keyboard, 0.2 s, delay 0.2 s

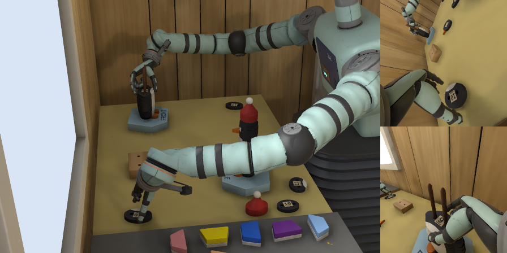R -162 690 1629, 25 66 -70, -94 1 -33, 34, tips 13 8 105, 13 71 105, 6 38 53. L -147 777 1098, -33 94 -8, 24 0 -97, 50, tips 13 3 104, 13 -82 105, 5 -37 62. Base. Camera 805, -1 45 89, 100 2 0

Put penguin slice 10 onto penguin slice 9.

R> z3 thumb 0 -3 0 index 0 3 0 L> f6 x21 thumb 0 -2 0 index 0 3 0
